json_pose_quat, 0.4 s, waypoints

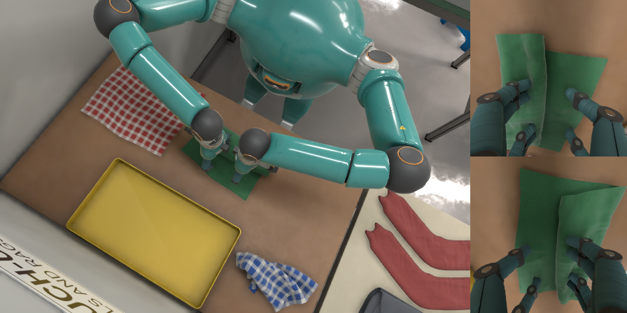R 452 -38 834, -8 6 -100, -100 -4 8, 55, tips 0 -36 145, 12 36 147, -12 36 147. L 441 48 827, -6 -5 -100, 100 3 -6, 54, tips 0 36 145, 12 -34 147, -12 -36 147. Base. Camera 700 101 1669, -31 -10 -95, -49 87 7
{"right": {"position": [0.452, -0.038, 0.834], "rotation": [0.006, 0.720, -0.692, -0.049], "gripper": 0.055, "thumb": [0.000, -0.036, 0.145], "index": [0.012, 0.036, 0.147], "middle": [-0.012, 0.036, 0.147]}, "left": {"position": [0.441, 0.048, 0.827], "rotation": [0.003, -0.695, -0.718, 0.039], "gripper": 0.054, "thumb": [0.000, 0.036, 0.145], "index": [0.012, -0.034, 0.147], "middle": [-0.012, -0.036, 0.147]}, "base": [0.000, 0.000, 0.000]}

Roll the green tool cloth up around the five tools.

{"right": {"position": [0.462, -0.038, 0.832], "middle": [-0.012, 0.035, 0.147]}, "left": {"position": [0.451, 0.047, 0.826], "rotation": [0.001, -0.695, -0.718, 0.038], "thumb": [0.000, 0.037, 0.145], "index": [0.012, -0.035, 0.146], "middle": [-0.012, -0.035, 0.146]}}
